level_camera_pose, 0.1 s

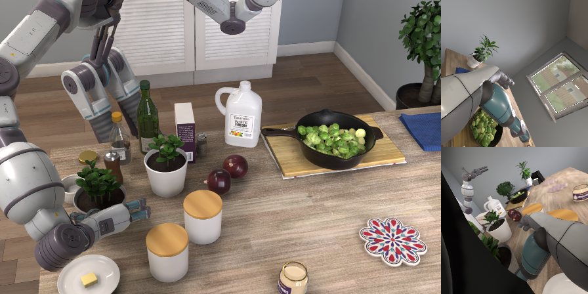R -277 926 935, -24 54 81, 96 1 28, 119, tips 21 -32 141, 29 147 141, 5 148 143. L 344 558 1622, -14 16 -98, -99 -6 14, 119, tips 21 13 152, 30 -130 154, 6 -130 154. Camera 1067, 1 61 80, 100 -2 0
R431732484476554581596501528119t500500500i500500500m500500500 L586640656486516402401494514119t500500500i500500500m500500500

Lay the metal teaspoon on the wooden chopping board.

R432721479487558581599501515119t501500500 L586639656486516402401494514119
